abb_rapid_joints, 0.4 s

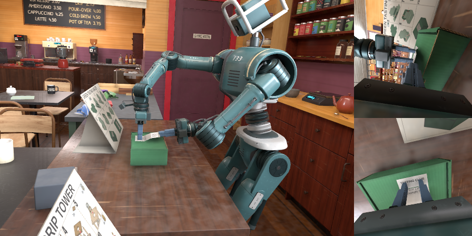R joints 95 11 -119 77 101 -65 63, 505 -46 86, 1 -1 -100, -1 -100 1, 29. L joints 45 6 -107 101 -37 -103 10, 407 -47 95, 99 -1 -15, -15 0 -99, 0. Torso joints 430. Base. Camera 551 1128 462, -17 -96 -24, -98 16 6
T_ROB_R: MoveAbsJ [94.5,11.4,-118.6,76.9,100.6,-64.7,62.9], vmax, fine, tool0;
T_ROB_R: g_MoveTo 29.3;
T_ROB_L: MoveAbsJ [45.3,6.0,-106.6,100.7,-37.4,-103.1,10.2], vmax, fine, tool0;
T_ROB_L: g_MoveTo 0.3;
Set_torso [430.3];
Set_base [0.0,0.0,0.0];

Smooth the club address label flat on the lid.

T_ROB_R: MoveAbsJ [93.7,11.4,-118.2,76.3,100.0,-65.0,62.8], vmax, fine, tool0;
T_ROB_R: g_MoveTo 29.6;
T_ROB_L: MoveAbsJ [45.2,6.0,-106.7,100.5,-37.4,-103.0,10.3], vmax, fine, tool0;
T_ROB_L: g_MoveTo 14.3;
